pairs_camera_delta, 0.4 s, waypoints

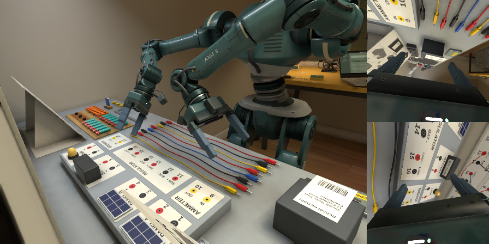R -188 26 715, -36 92 -14, -15 -21 -97, 110. L 110 52 512, 52 79 -31, 78 -29 56, 110. Base. Camera 397, -7 -92 -39

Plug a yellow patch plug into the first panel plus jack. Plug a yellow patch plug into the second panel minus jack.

R: position x=+2 y=-5 z=+64 rotation rx=+23.0 ry=+16.0 rz=+6.0 | L: position x=+0 y=+0 z=+0 | base forward=-1 left=+0 turn_left=+0.0
